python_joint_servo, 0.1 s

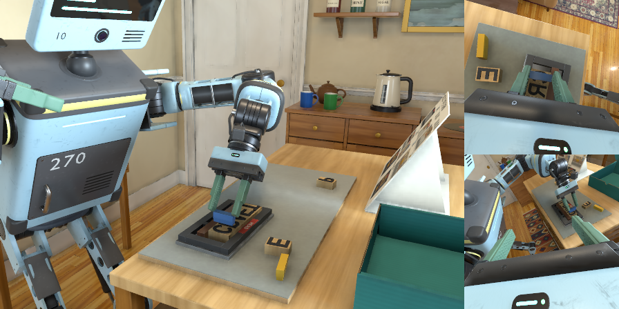R joints 94 56 -16 107 -47 88 -22, 415 -236 330, -1 91 -41, 100 -3 -9, 110. L joints 131 35 -100 98 -70 48 -19, 564 42 90, 15 -60 -79, -97 -25 1, 43. Torso joints 357. Base. Camera 1055 -506 426, -62 72 -29, 75 66 1
right.servo_j([1.646, 0.985, -0.280, 1.874, -0.814, 1.539, -0.381])
right.gripper.move(0.110)
left.servo_j([2.290, 0.618, -1.748, 1.703, -1.220, 0.844, -0.333])
left.gripper.move(0.043)
torso.move(0.357)
base.move(0.000, 0.000, 0.000)

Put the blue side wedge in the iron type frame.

right.servo_j([1.645, 0.985, -0.279, 1.875, -0.813, 1.539, -0.382])
left.servo_j([2.283, 0.594, -1.751, 1.675, -1.184, 0.850, -0.398])
left.gripper.move(0.032)
